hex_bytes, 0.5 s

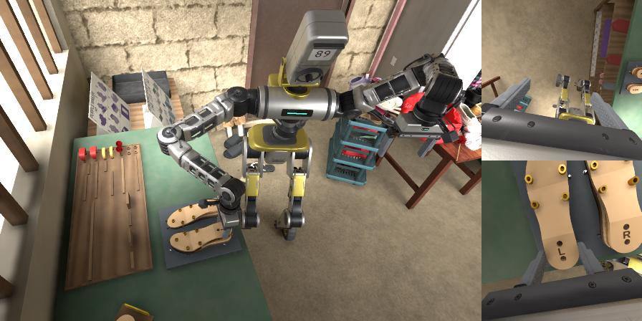R -5 920 542, -13 99 -4, -29 0 96, 57. L 497 557 591, 0 100 0, -100 0 -4, 110. Base. Camera 1787, 5 72 69, 100 -6 0

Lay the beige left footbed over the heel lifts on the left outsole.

7D27F88C6800800800956800800800800800800000800800800
